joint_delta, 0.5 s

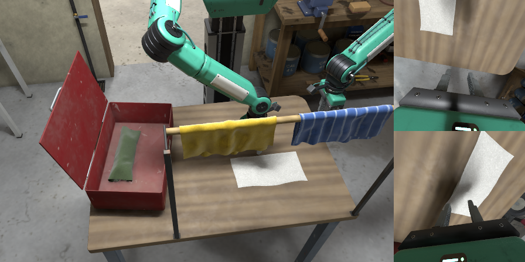R joints 87 11 -127 92 -109 52 -34, 561 -16 84, 19 1 -98, 79 59 16, 42. L joints 92 49 -122 113 77 -62 -23, 502 253 163, 2 1 -100, -100 0 -2, 42. Torso joints 809. Base. Camera 1288 -324 1091, -63 9 -77, 14 99 0

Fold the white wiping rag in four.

R487463510415609503199500 L502500502496513494490503
